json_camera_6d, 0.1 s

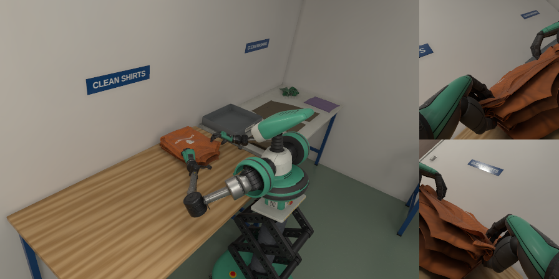R 25 17 2120, -85 42 31, -52 -74 -42, 29, tips 7 17 124, 21 60 126, 4 61 126, -13 53 122, -28 55 109. L -137 105 1938, -29 13 95, 6 99 -12, 31, tips 8 -14 124, 22 -59 127, 3 -60 127, -12 -59 122, -27 -51 109. Base. Camera 1964, 11 -85 -51
{"right": {"position": [0.025, 0.017, 2.120], "rotation": [-0.058, 0.521, -0.851, -0.519, -0.744, -0.420], "gripper": 0.029, "thumb": [0.007, 0.017, 0.124], "index": [0.021, 0.060, 0.126], "middle": [0.004, 0.061, 0.126], "ring": [-0.013, 0.053, 0.122], "little": [-0.028, 0.055, 0.109]}, "left": {"position": [-0.137, 0.105, 1.938], "rotation": [0.955, -0.025, 0.296, 0.062, 0.991, -0.117], "gripper": 0.031, "thumb": [0.008, -0.014, 0.124], "index": [0.022, -0.059, 0.127], "middle": [0.003, -0.060, 0.127], "ring": [-0.012, -0.059, 0.122], "little": [-0.027, -0.051, 0.109]}, "base": [0.000, 0.000, 0.000]}

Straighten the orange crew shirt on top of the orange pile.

{"right": {"position": [0.023, 0.019, 2.119], "rotation": [-0.054, 0.514, -0.856, -0.516, -0.748, -0.417], "gripper": 0.024, "thumb": [0.015, 0.019, 0.125], "index": [0.021, 0.063, 0.127], "middle": [0.004, 0.064, 0.126], "ring": [-0.013, 0.058, 0.123], "little": [-0.029, 0.060, 0.110]}, "left": {"position": [-0.136, 0.108, 1.941], "rotation": [0.957, -0.032, 0.287, 0.068, 0.991, -0.118], "gripper": 0.016, "thumb": [0.015, -0.017, 0.125], "index": [0.021, -0.058, 0.127], "middle": [0.004, -0.060, 0.127], "ring": [-0.013, -0.063, 0.123], "little": [-0.029, -0.056, 0.111]}, "base": [0.000, 0.000, 0.000]}
